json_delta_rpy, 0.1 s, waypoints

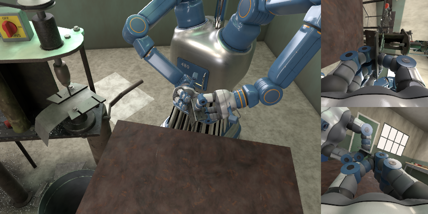R 482 183 188, 73 56 39, 49 -83 26, 0, tips 0 -11 115, 15 7 119, -16 6 119. L 502 239 207, 67 -68 -31, 22 -22 95, 0, tips 0 15 107, 15 -4 110, -15 -4 110. Camera 1000 496 771, -54 -46 -71, -64 77 0

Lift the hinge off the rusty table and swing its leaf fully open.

{"right": {"position": {"x": -0.5, "y": -0.6, "z": 0.1}, "thumb": {"thumb_x": 0.0, "thumb_y": 15.7, "thumb_z": -12.6}, "index": {"index_x": 0.0, "index_y": -14.8, "index_z": -8.7}, "middle": {"middle_x": 0.3, "middle_y": -14.6, "middle_z": -8.8}}, "left": {"position": {"x": 1.3, "y": -1.4, "z": 6.2}, "rotation": {"roll": 15.1, "pitch": 14.2, "yaw": 1.6}, "thumb": {"thumb_x": 0.0, "thumb_y": -2.0, "thumb_z": -0.9}, "index": {"index_x": 0.0, "index_y": 6.0, "index_z": -5.5}, "middle": {"middle_x": 0.0, "middle_y": 6.3, "middle_z": -5.0}}}
